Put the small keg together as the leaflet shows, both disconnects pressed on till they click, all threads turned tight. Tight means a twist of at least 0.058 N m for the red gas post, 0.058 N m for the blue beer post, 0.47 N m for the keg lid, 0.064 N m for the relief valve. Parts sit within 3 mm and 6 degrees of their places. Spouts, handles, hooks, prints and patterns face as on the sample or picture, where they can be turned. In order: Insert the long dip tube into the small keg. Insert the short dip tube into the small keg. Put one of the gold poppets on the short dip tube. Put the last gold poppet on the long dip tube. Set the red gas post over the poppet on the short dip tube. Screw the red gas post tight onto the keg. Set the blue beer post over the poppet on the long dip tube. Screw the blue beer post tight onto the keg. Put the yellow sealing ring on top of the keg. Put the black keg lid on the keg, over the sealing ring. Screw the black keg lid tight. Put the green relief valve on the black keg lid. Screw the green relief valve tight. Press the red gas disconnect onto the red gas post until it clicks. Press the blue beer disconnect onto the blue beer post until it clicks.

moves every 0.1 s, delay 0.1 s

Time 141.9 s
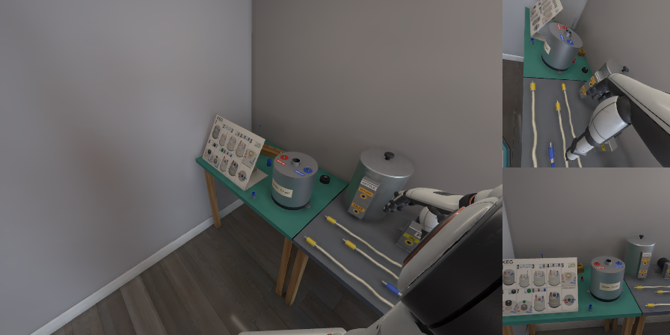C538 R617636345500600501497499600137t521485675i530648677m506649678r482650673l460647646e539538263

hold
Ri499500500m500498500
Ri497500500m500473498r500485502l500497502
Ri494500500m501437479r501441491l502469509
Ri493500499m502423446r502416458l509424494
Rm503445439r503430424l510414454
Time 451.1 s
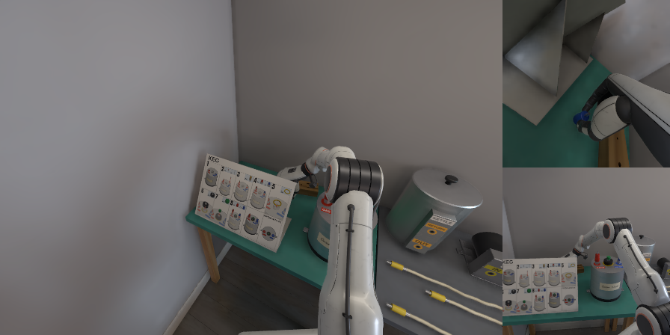C538 R540689429500600501408499539009t521544676i522585677m509562598r486557587l470557578e553577332

Rt503522493m500500496r500501496l500501497
hold
R500491499m500500496r500501497l500501497
R500477499
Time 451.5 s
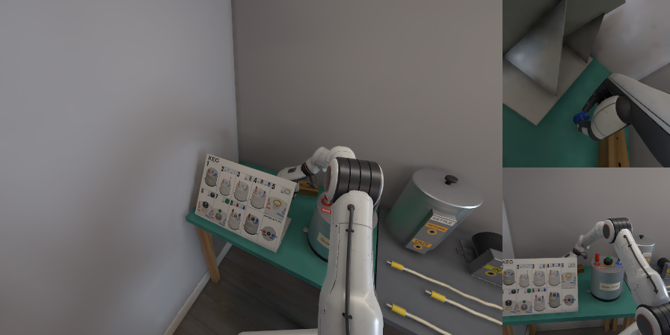C538 R540689429500600500408500539009t521544676i522585678m509562594r486558583l469558575e553577331

R501462499m500501497r499502498l500501498
R501452499
R502447499m500502498r499502498
R504446498
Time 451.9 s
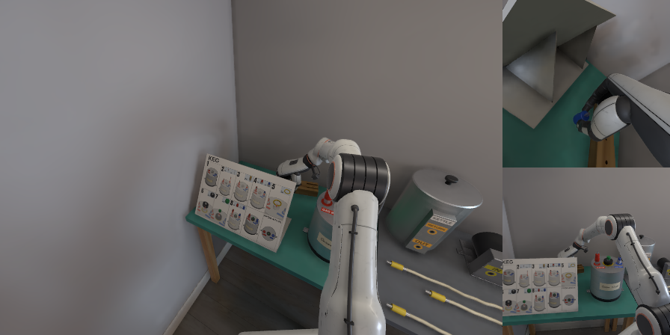C538 R541672429500600501408499538009t521544676i522585678m509563590r486560580l469559573e552569326

R507446497
R511447495
R517449492499501500500
R523452488
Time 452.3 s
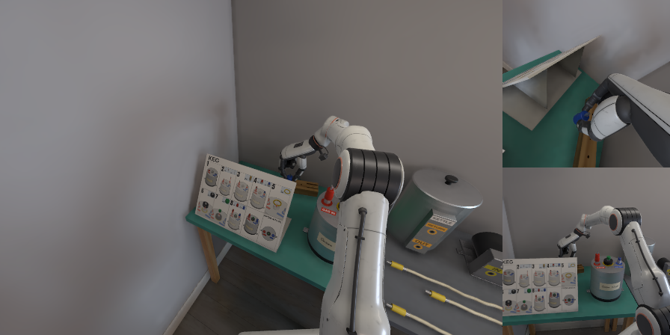C538 R544649428500600501408499539010t521544676i522585678m509564589r485560580l469559572e553563320

R531459485
R539467482
R544478478
R546485475499501501500
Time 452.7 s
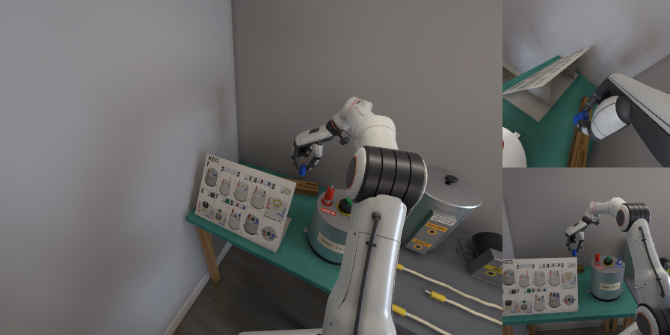C538 R559632421500600502408499539010t521544676i522585678m509564589r485560580l469559572e558560314

R546489471
R544490467
R539491463
R536490459
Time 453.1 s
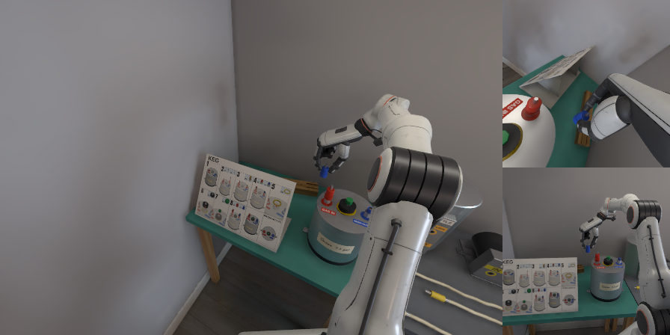C538 R578628408499600502408498540010t521544676i522585678m509564589r485560580l469559572e563556307

R531490456
R527490453499501500500
R523491451
R521491449
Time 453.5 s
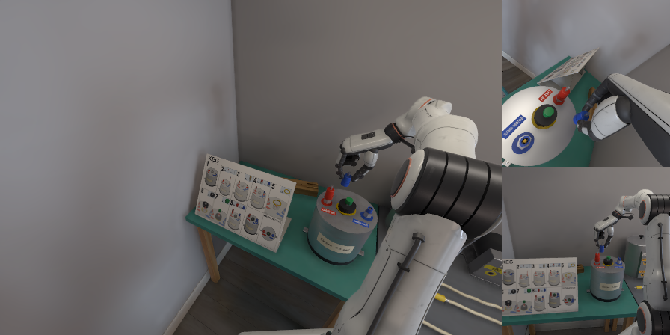C538 R591623389499600503409498541010t521544676i522585678m509564589r485560580l469559572e563550295

R519492450
R518493453
R513500464
R507511479498500500500
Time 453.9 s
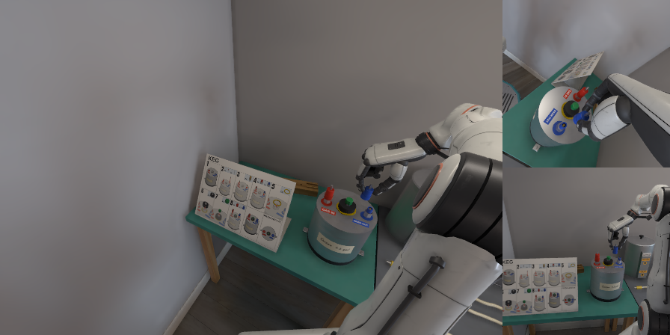C538 R598621371499600503409498541010t521544676i522585678m509564589r485560580l469559572e561546286

R503514491
R500508497
hold
hold
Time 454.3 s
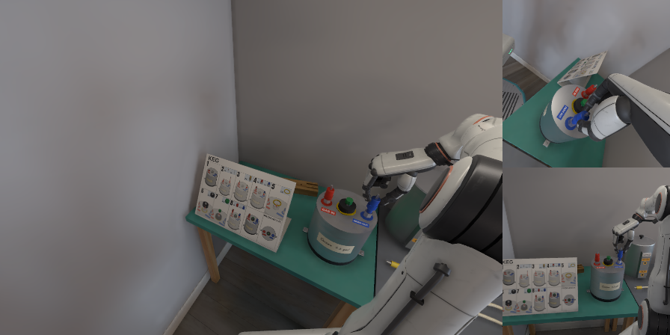C538 R600625366499600502409498541010t521544676i522585678m509564589r485560580l469559572e561545284

hold
hold
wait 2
R500500500499500500500
R500502501499500501500
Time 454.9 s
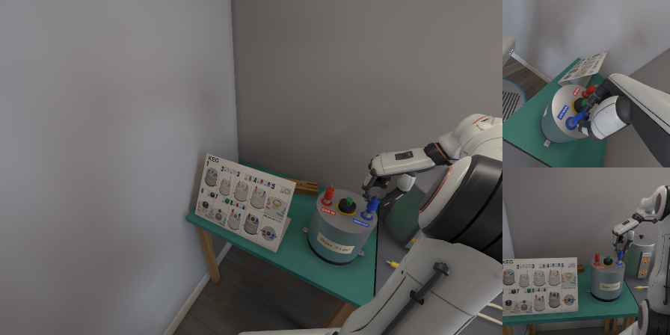C538 R600625366499600500409499541010t521544676i522585678m509564589r485560580l469559572e561545285

R500503501499500501500
R500503500
R499503499
R499504499
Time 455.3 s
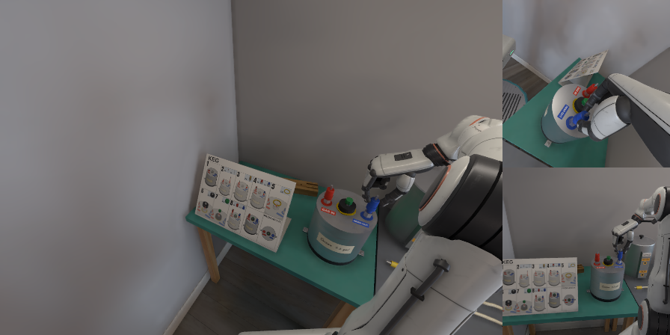C538 R600627366498600499409498541010t521544676i522585678m509564589r485560580l469559572e562546286

R500504499
R500504499
R499504499
R499504499
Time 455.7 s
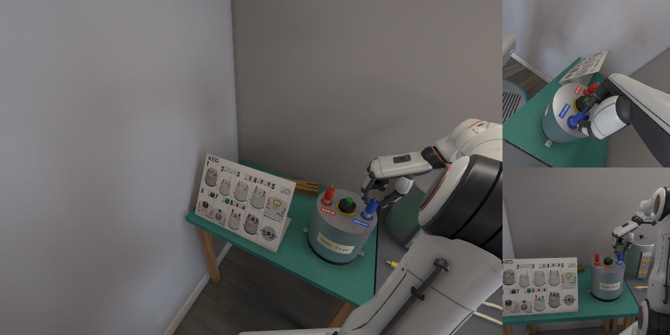C538 R600629366498600500409498541010t521544676i522585678m509564589r485560580l469559572e562546286

R499504499
R499504499
hold
R499499499
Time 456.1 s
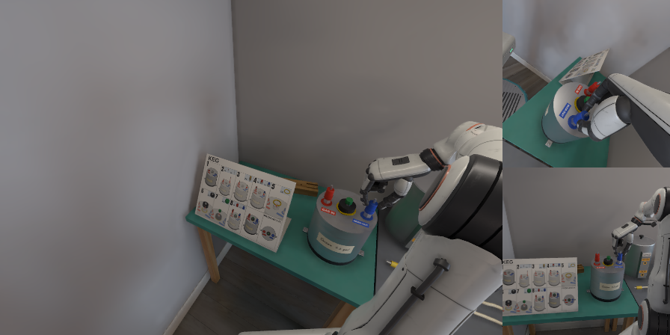C538 R600630366498600500409498541010t521544676i522585678m509564589r485560580l469559572e562546286

R500499500
R500500500
hold
hold
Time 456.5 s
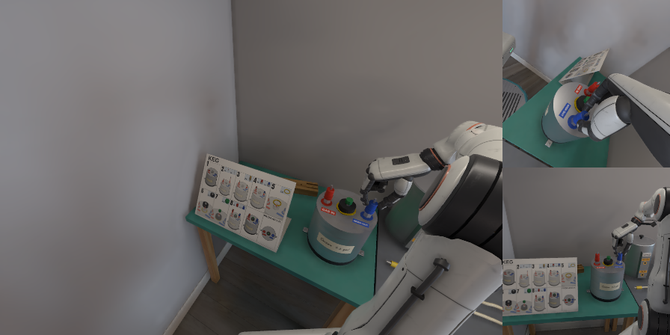C538 R600630366498600500409498541010t521544676i522586678m509564589r485560580l469559572e562546286

hold
R500502499
R500505499
R499507499
R499508499
R500508500
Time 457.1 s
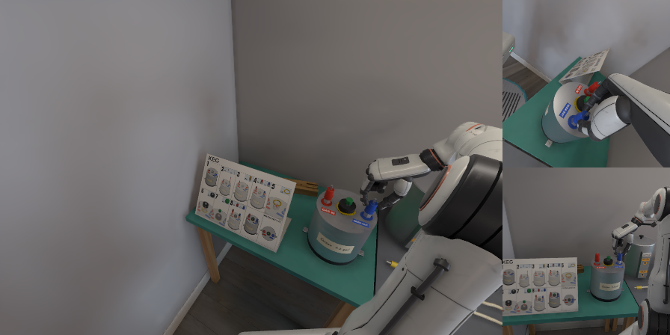C538 R600630366498600500409498541009t521544676i522585678m509564589r485560580l469559572e562546286

hold
hold
R500501500500503500500
R500496500500505500500
R500495500
